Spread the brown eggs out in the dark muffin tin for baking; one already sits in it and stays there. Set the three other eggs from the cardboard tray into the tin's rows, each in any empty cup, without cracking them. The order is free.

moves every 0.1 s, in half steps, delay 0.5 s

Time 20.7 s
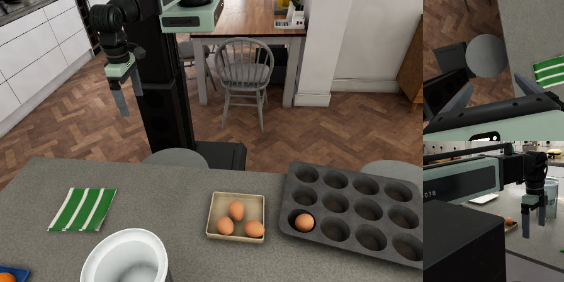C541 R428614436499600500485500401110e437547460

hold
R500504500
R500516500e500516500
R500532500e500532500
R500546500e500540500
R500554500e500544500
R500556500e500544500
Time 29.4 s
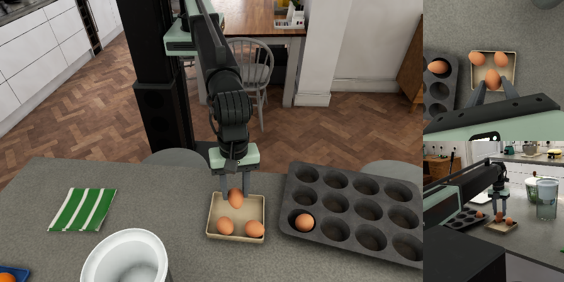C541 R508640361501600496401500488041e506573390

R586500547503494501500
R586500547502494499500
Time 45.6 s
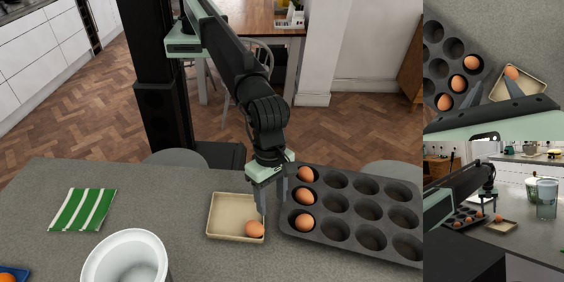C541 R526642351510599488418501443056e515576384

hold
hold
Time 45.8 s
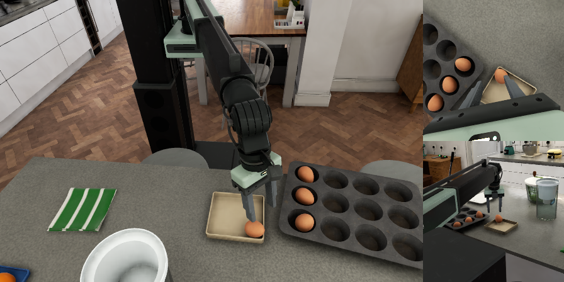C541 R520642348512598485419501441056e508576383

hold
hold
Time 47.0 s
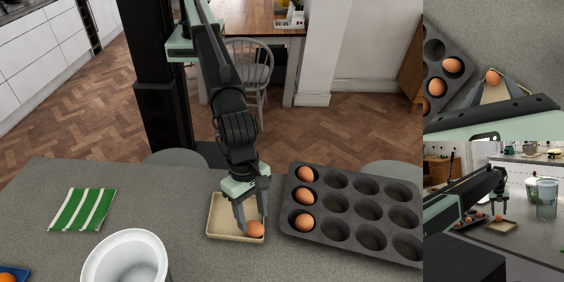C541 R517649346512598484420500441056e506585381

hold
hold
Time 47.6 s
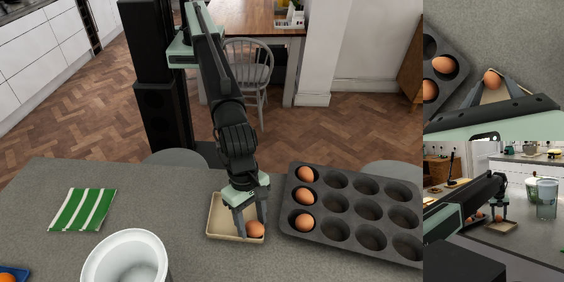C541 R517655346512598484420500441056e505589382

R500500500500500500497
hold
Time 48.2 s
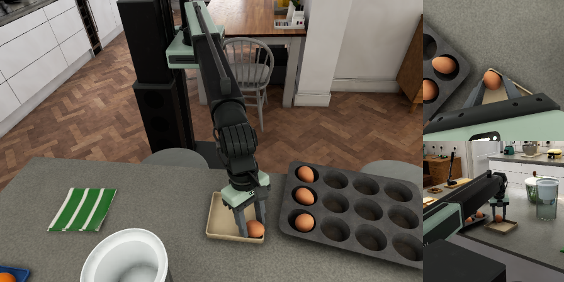C541 R517655346512598484420500441044e505589382

hold
hold
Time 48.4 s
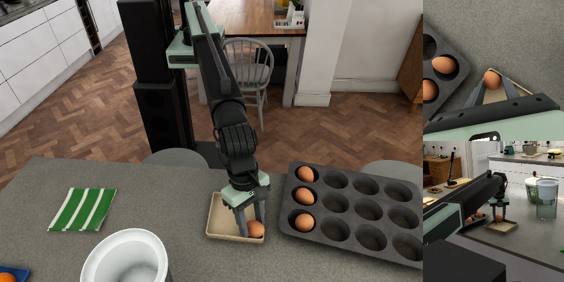C541 R517655346512598484420500441042e505589382

hold
R500498500
R500488500e501488502
R500472500e501472502
R500456500e497462504
R500446500e497456506
R500442500e495456507
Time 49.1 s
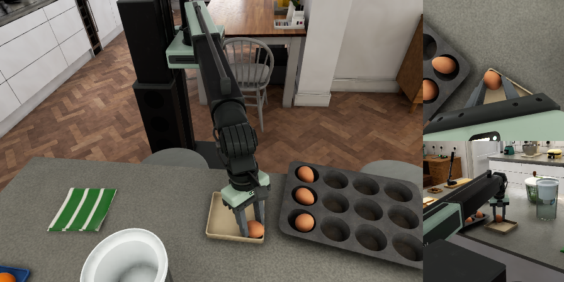C541 R517654346512598484420500441041e505589382

R500444500e498458505
R500448500501500502500e501458502
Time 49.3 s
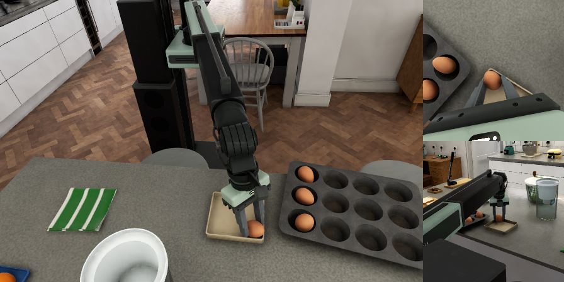C541 R517653346512598484420500441041e506586381

R500460500e503460496
hold
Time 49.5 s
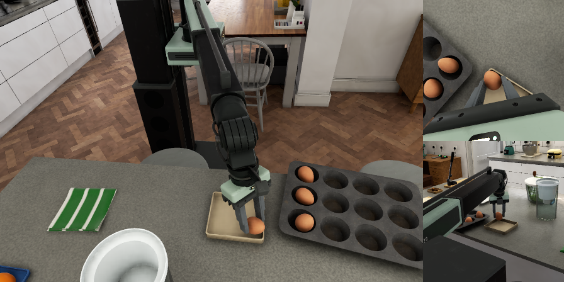C541 R517648346513598483420500441041e505581382

hold
hold
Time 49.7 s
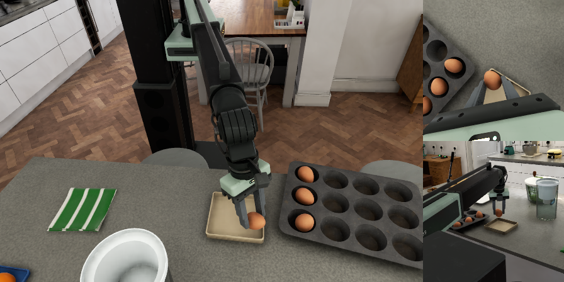C541 R517643346513598483420500441041e505576382

R530500518503500501500
R560502536505500504500
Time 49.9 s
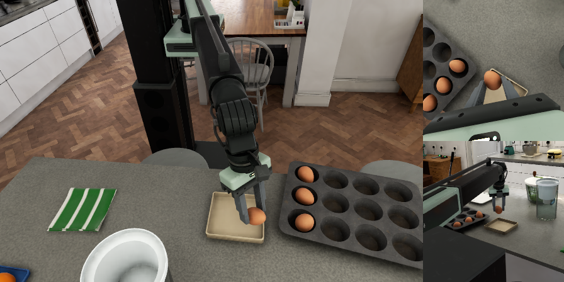C541 R517638346513598483420500441041e505571382

R576502546505500506500
R582502549506500503500
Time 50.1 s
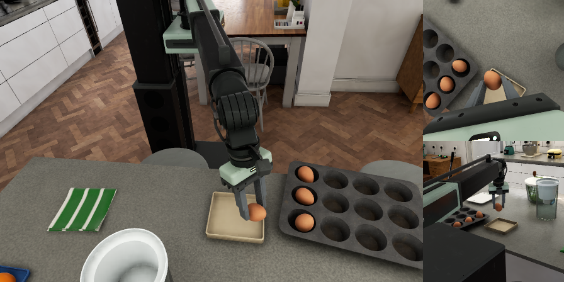C541 R517636346512598483420500441041e505571382

R583502551506500503500
R583504551507500505500
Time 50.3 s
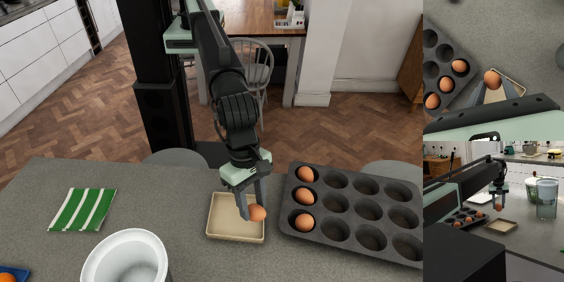C541 R518636346512598484419500441041e508571383

R585504550507500505500
R585502550506500503500
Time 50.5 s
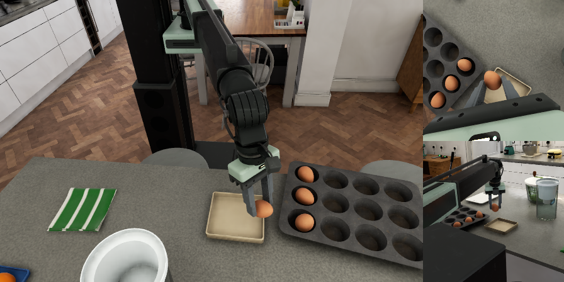C541 R526637351510598485420500441041e517571386

R583500551506500503500
R583500551507500505500
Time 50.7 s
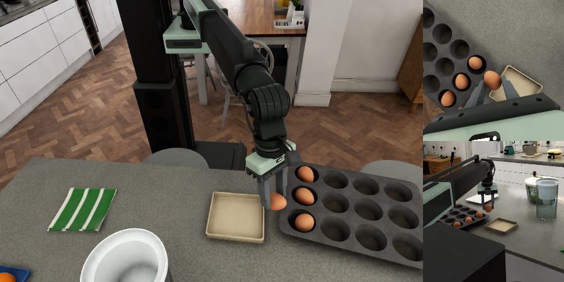C541 R535637356509599488419500441041e526571390

R583500551509498504500
R582500548506498503500
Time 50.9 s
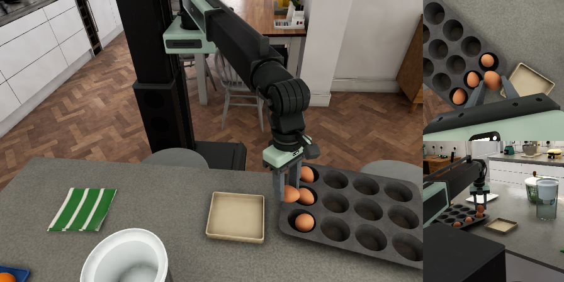C541 R544637362507599490419500441041e535571393

R570500542506500503500
R557500535
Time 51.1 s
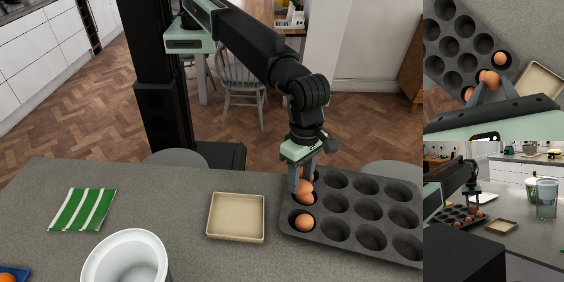C541 R554638368505600492419500441041e545571397

R540500524503500501500
R524500516503500501500
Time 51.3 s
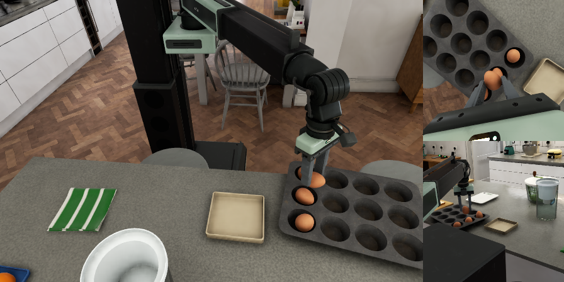C541 R563638374503600495420499441041e554571400

R513500507
hold
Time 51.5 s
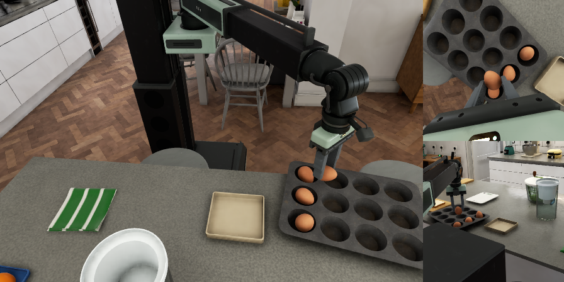C541 R572638379501600497420499440041e562571403

hold
hold
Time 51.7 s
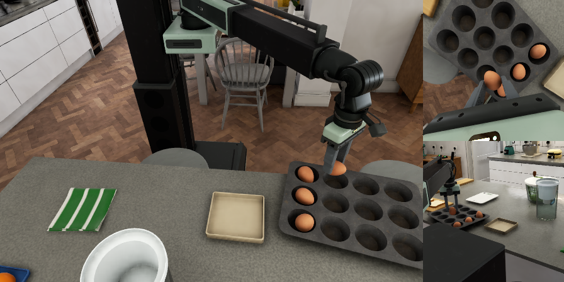C541 R578638382500600499420500440041e567571405

hold
R500504500
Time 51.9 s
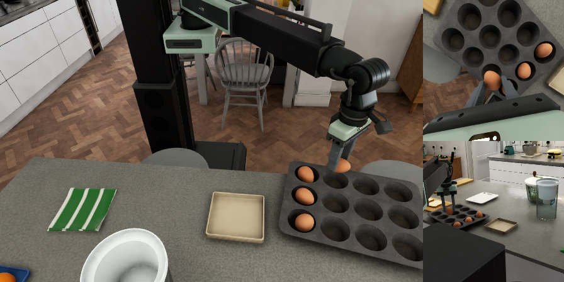C541 R580638384500600500420500440041e569571406

R500518500e502518499
R500534500e502534499
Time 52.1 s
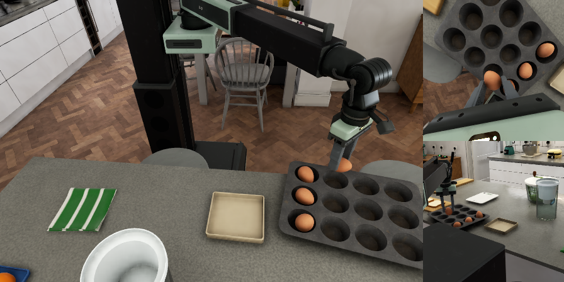C541 R580638383500600500420500440041e569571406

R500546500e500542500
R500550500e500544500
R500550500e502544499
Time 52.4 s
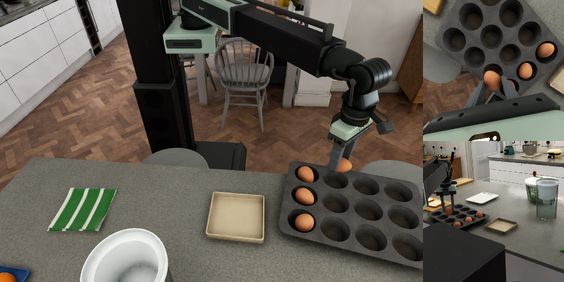C541 R580638383500600500420500440041e569571406

R500540500e499540498
R500522500e500524500
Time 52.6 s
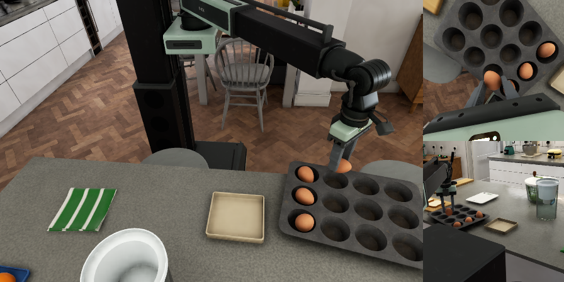C541 R580640383500600500420500440041e569575406

hold
R498498501
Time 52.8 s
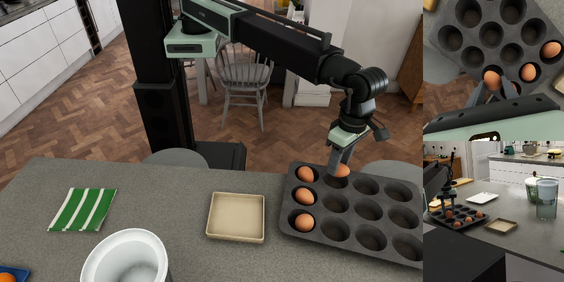C541 R580646383500600500420500440041e569580406

hold
hold
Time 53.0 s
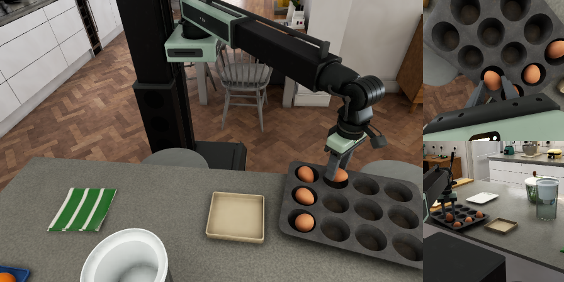C541 R580650383500600500420500440041e569584406

R500500500500500500520
hold
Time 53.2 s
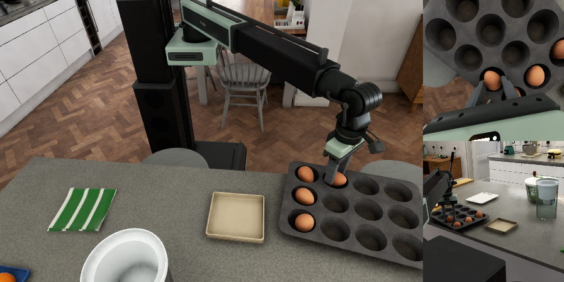C541 R580652383500600500420500440041e569585406

hold
hold
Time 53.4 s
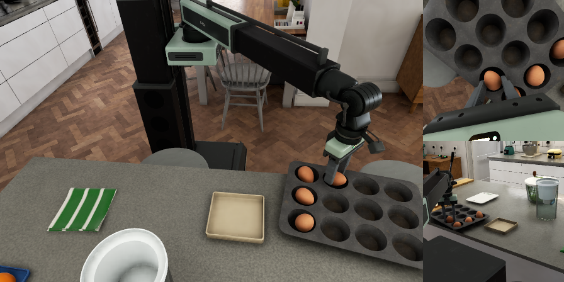C541 R580652384500600500420500440041e568585406

hold
hold
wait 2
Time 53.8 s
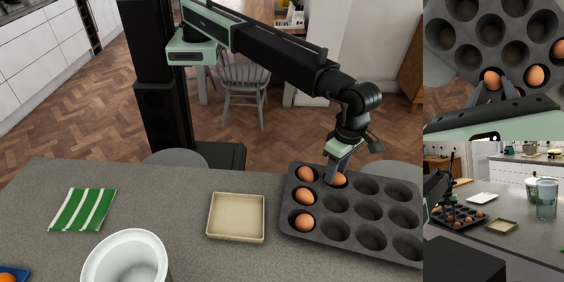C541 R580652383500600500420500440041e568585406

R500498500
R500490500e502490499
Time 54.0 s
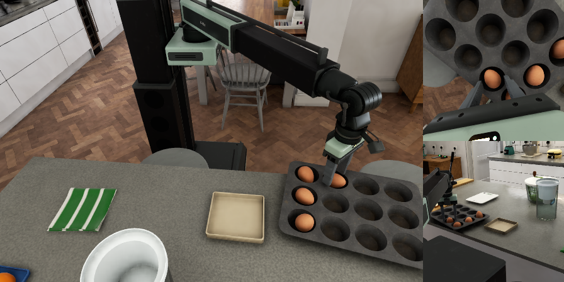C541 R580652384500600500420500440061e569585406

R500474500e502474499
R500458500e501462497
R500446500e501456497
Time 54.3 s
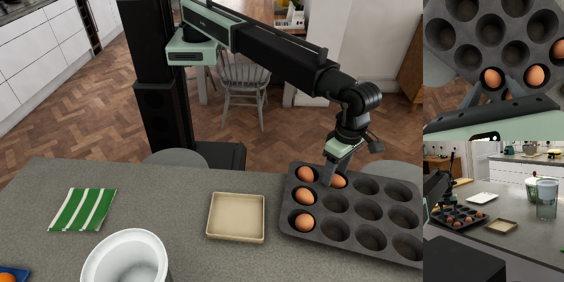C541 R580652383500600500420500440061e569585406

R500442500e501456497
R500444500e501458497
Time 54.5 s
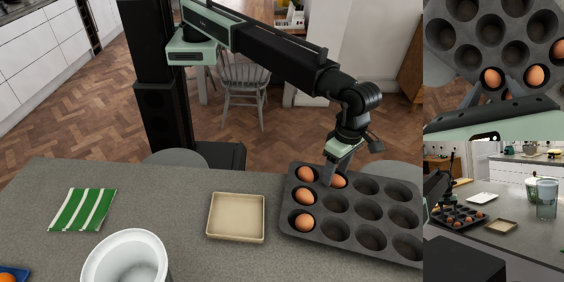C541 R580651383500600500420500440061e569584406

R500444500e501458497
R500444500e502458499
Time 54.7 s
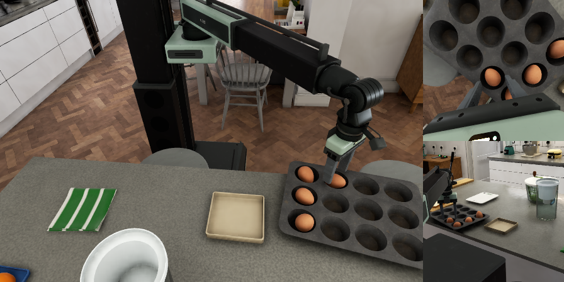C541 R580647383500600500420500440061e569580406

R500450500e502458499
R500464500e502464499
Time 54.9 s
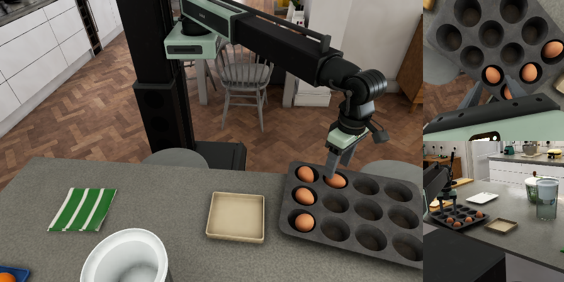C541 R580642383500600500420500440061e569575406

R500482500
hold
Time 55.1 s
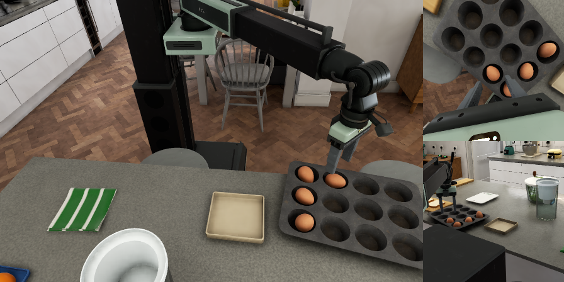C541 R580637383500600500420500440061e569570406

R500502500
hold
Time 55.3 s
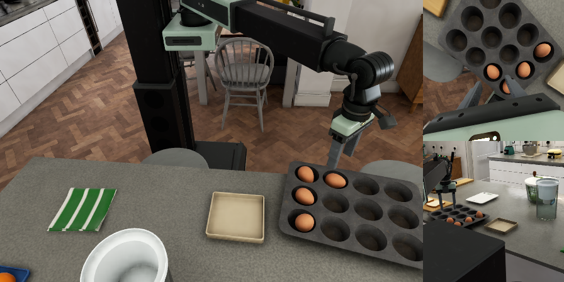C541 R580632383500600500420500440061e569565406

hold
hold
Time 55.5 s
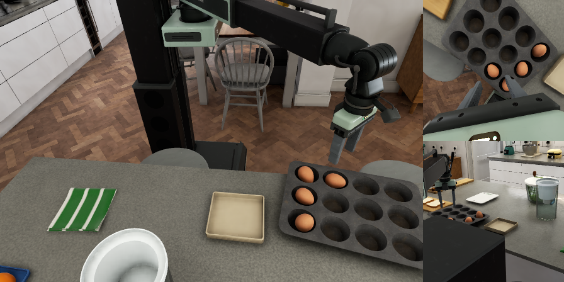C541 R580629383500600500420500440061e569562406

hold
hold
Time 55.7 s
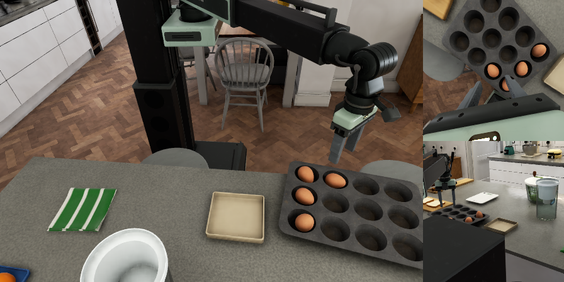C541 R580630383500600500420500440061e569563406

hold
hold
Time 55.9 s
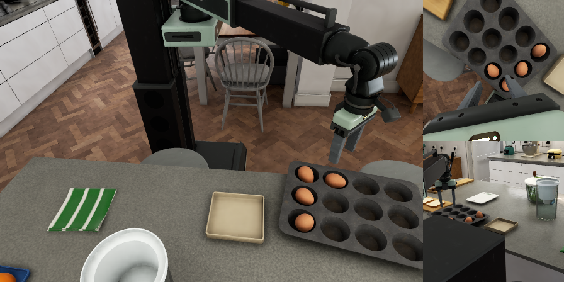C541 R580630383500600500420500440061e569563406

hold
hold
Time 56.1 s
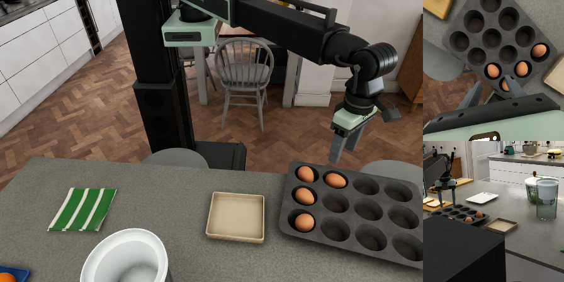C541 R580630383500600500420500440061e569563406

hold
hold
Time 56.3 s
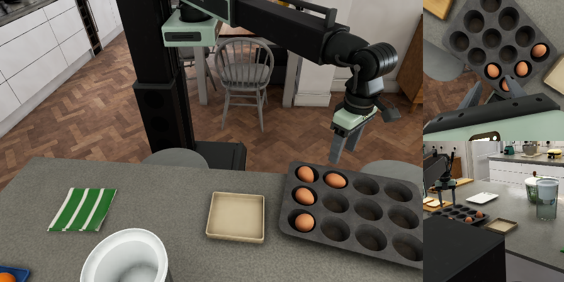C541 R580630383500600500420500440061e569563406

hold
hold
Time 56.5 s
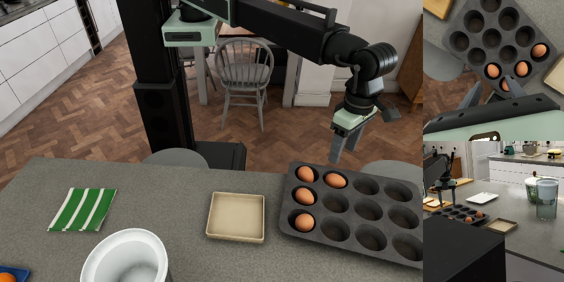C541 R580630383500600500420500440061e569563406

done
